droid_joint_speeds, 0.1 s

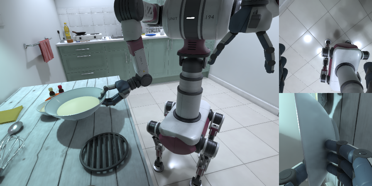R joints 104 -9 7 116 -134 -87 8, 520 -302 858, 76 -58 -30, -24 18 -95, 4, tips 0 -12 144, 23 8 146, 0 10 147, -23 7 146. L joints 138 49 55 122 114 77 -28, 427 222 1075, 0 0 -100, 0 -100 0, 126, tips 0 76 145, 23 -74 147, 0 -74 147, -23 -74 147. Torso joints 227. Camera 959 205 1210, -74 -49 -45, -53 85 -5

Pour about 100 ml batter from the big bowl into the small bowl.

[0.28, -0.03, 0.02, 0.25, 0.04, -0.04, 0.09, 1.00, 0.000, 0.000, 0.000, 0.000, 0.000, 0.000, 0.000, 0.000, 0.000, 0.000, 0.000, 0.000, -0.01, -0.01, -0.01, 0.01, -0.01, -0.01, 0.01, 0.00, 0.000, 0.000, 0.000, 0.000, 0.000, 0.000, 0.000, 0.000, 0.000, 0.000, 0.000, 0.000, 0.008]
